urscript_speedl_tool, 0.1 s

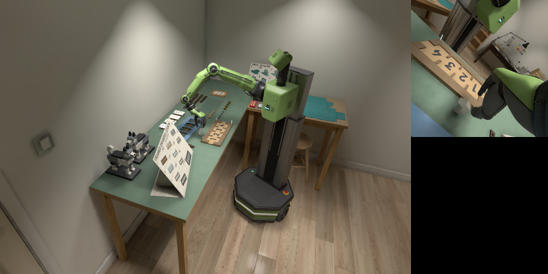R -19 979 1565, 4 98 -20, 94 -10 -32, 19, tips 15 23 125, 15 70 126, 6 43 75, -10 40 67. Base. Camera 1072, 1 57 82, 100 -2 0

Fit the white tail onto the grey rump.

speedl(in_tool([0.009, -0.006, 0.026, 0.00, 0.00, 0.00]), a=5)
rq_move(206)
set_thumb([0.000, 0.000, 0.000])
set_index([0.000, 0.000, 0.000])
set_middle([0.000, 0.000, 0.000])
set_ring([0.000, 0.000, 0.000])
set_base([0.000, 0.000, 0.00])
